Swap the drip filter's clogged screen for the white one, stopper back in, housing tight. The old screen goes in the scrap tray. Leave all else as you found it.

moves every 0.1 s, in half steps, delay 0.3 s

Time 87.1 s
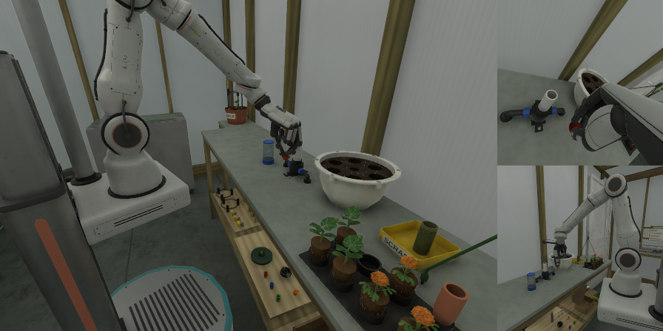C524 R534575462504600499595495470005t522552676i534579678m508578678r486558582l469559574e425455423

R557500574500488500500r499502499
R552510569501490499500
R535518547501492499500
R520522525
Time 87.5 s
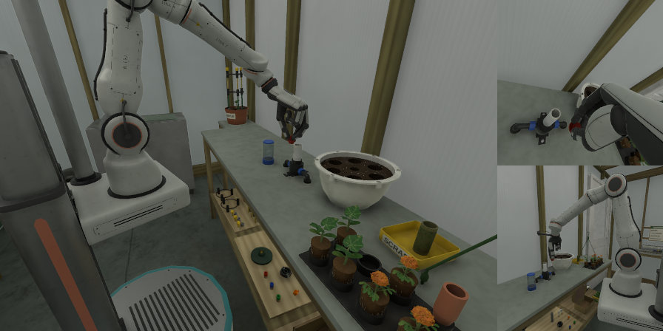C524 R542564472504600499598496479005t522552676i534579678m508578678r486560580l469559573e428456425

R506514508
R500504500
hold
hold
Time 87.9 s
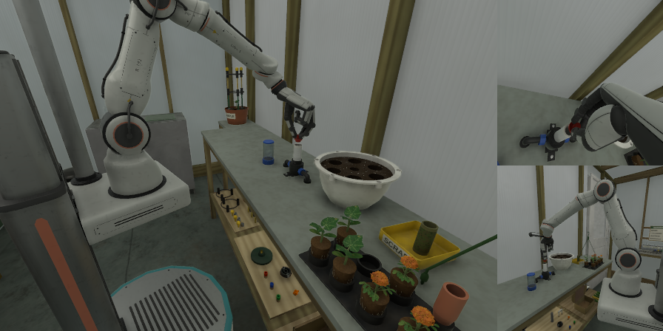C524 R551567483503600498599497484005t522552676i534579678m508578678r485561580l469559572e437460432

R500504497
R499510496
R497518497
R497522497
